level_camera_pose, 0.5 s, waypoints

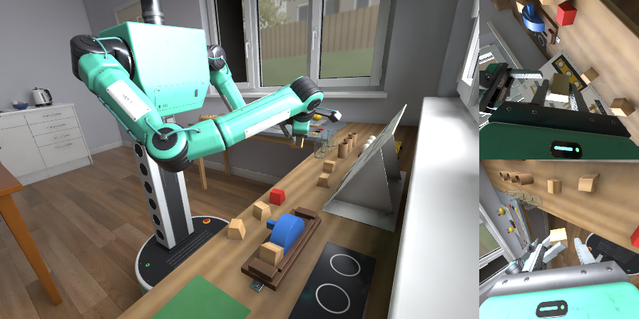R 193 222 764, 12 71 69, -28 69 -67, 62. L 192 261 807, 28 53 -80, 37 71 60, 43. Base. Camera 430, -3 37 93, 100 8 0
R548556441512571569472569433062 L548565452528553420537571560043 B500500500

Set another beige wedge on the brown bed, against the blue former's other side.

R550564450514571569472570434062 L548565452528553420537571560033
